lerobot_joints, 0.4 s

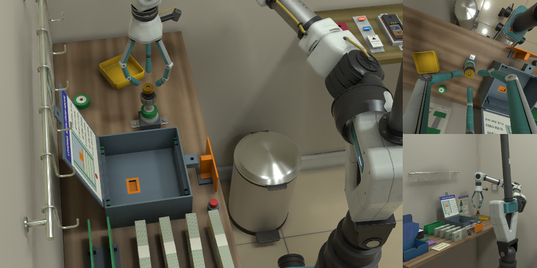R joints 118 59 -90 89 -80 107 124, 544 -312 177, 0 0 -100, 4 100 0, 46, tips 0 -29 200, 26 15 200, -26 15 200. Torso joints 253. Base. Camera 495 790 1276, -5 -64 -77, -100 4 4
{"j1.pos": 117.8, "j2.pos": 58.6, "j3.pos": -90.3, "j4.pos": 88.8, "j5.pos": -79.8, "j6.pos": 107.5, "j7.pos": 124.2, "grip.pos": 26, "thumb_x.pos": 0.0, "thumb_y.pos": -29.2, "thumb_z.pos": 199.7, "index_x.pos": 25.6, "index_y.pos": 14.9, "index_z.pos": 199.8, "middle_x.pos": -25.6, "middle_y.pos": 14.9, "middle_z.pos": 199.8, "t1.pos": 252.9, "forward.pos": 0.0, "left.pos": 0.0, "turn_left.pos": 0.0}

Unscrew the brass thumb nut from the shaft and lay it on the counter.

{"j1.pos": 121.7, "j2.pos": 58.5, "j3.pos": -94.6, "j4.pos": 88.8, "j5.pos": -77.8, "j6.pos": 106.4, "j7.pos": 164.4, "grip.pos": 27, "thumb_x.pos": 0.0, "thumb_y.pos": -29.5, "thumb_z.pos": 199.9, "index_x.pos": 25.9, "index_y.pos": 15.2, "index_z.pos": 199.9, "middle_x.pos": -25.9, "middle_y.pos": 15.1, "middle_z.pos": 199.9, "t1.pos": 248.2, "forward.pos": 0.0, "left.pos": -0.1, "turn_left.pos": 0.0}
